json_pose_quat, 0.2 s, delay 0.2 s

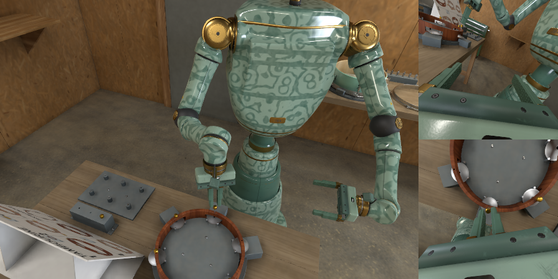R 455 -235 936, 21 5 -98, 19 -98 -1, 13. L 383 120 885, -28 -96 -7, -95 26 15, 110. Base. Camera 953 -275 1590, -77 2 -63, -1 100 4
{"right": {"position": [0.455, -0.235, 0.936], "rotation": [0.013, -0.989, -0.096, -0.108], "gripper": 0.013}, "left": {"position": [0.383, 0.120, 0.885], "rotation": [0.574, 0.484, -0.549, 0.367], "gripper": 0.110}, "base": [0.000, 0.000, 0.000]}

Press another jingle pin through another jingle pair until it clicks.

{"right": {"position": [0.455, -0.235, 0.932], "rotation": [0.012, -0.990, -0.096, -0.107], "gripper": 0.000}}
